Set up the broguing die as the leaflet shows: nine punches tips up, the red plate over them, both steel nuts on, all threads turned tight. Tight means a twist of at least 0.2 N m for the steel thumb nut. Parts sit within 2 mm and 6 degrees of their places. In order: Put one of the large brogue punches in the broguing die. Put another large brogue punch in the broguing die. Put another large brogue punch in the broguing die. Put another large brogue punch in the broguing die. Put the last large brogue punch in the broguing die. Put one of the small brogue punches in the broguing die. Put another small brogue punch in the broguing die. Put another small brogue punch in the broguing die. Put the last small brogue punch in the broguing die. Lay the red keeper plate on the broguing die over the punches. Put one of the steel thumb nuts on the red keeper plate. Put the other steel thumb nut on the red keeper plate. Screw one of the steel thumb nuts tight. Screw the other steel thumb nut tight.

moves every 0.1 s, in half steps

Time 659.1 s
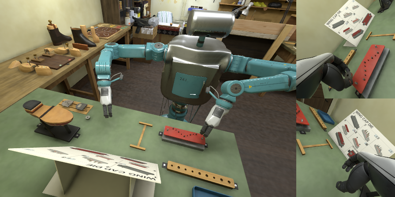C542 R453632371501600500510500400042t515519624i524575626m506576625e445589466 L573628342500600500557500582017t515468624i523434625m506438625e660564365

R398508517
R400510515
R402510515
R406508516
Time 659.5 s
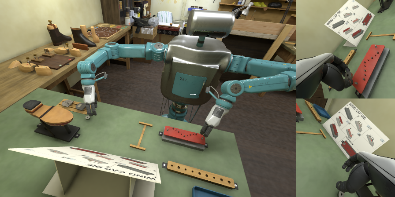C542 R431634374501600500510500400042t515519624i524575626m506576625e445590467 L573628342500600500557500582017t515468624i523434625m506438625e660564365

R424506512
R449504508
R475502503
R492500503500502502500
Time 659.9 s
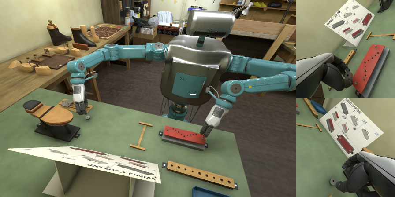C542 R420635376501600500510500400042t515519624i524575626m506576625e445591464 L573628342500600500557500582017t515468624i523434625m506438625e660564365

hold
R500500500
hold
hold
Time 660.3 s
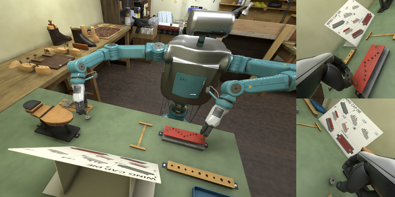C542 R419635376500600500509500400042t515519624i524575626m506576625e445590464 L573628342500600500557500582017t515468624i523434625m506438625e660564365

hold
R500522500e500496502
R500546500
R498556500
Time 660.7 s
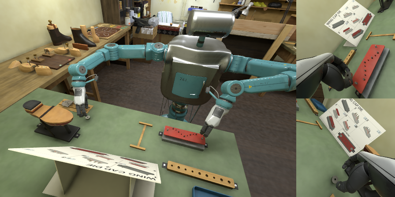C542 R419641376500600500509500400042t515519624i524575626m506576625e445590464 L573628342500600500557500582017t515468624i523434625m506438625e660564365

R500556500
R500548500
R500542500
R500534500
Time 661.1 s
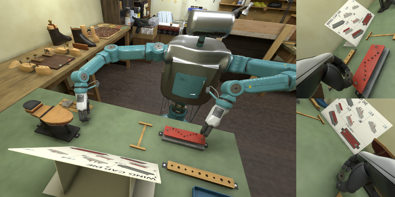C542 R419651376500600500509500400042t515519624i524575626m506576625e445593464 L573628342500600500557500582017t515468624i523434625m506438625e660564365

R500524500
R500512500
hold
hold
Rt500503500i500497500m500497500
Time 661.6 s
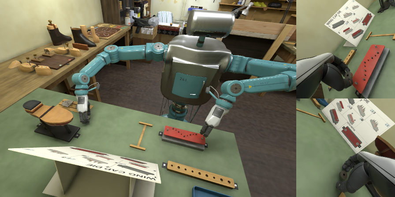C542 R419653376500600500509500400042t515519624i524575626m506576625e445594463 L573628342500600500557500582017t515468624i523434625m506438625e660564365

Rt500508500i500491500m500492500
Rt500512500i500488500m500488500
Rt500504500i500498500m500498500
Rt501516496i499492498m500493497 Lt500491498i500507499
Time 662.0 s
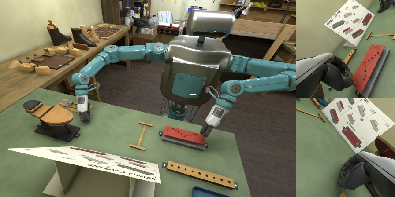C542 R419653376500600500509500400024t515528624i524567626m506567625e445594463 L573628342500600500557500582017t515468624i523434625m506438625e660564365

Rt500501500i500497500m500496500
Rt500501501m500496501
Rt501506499i499496499m500497499 Li499506498
Rt502523491i498490496m500492495 Lt502493498i499505499m500503499
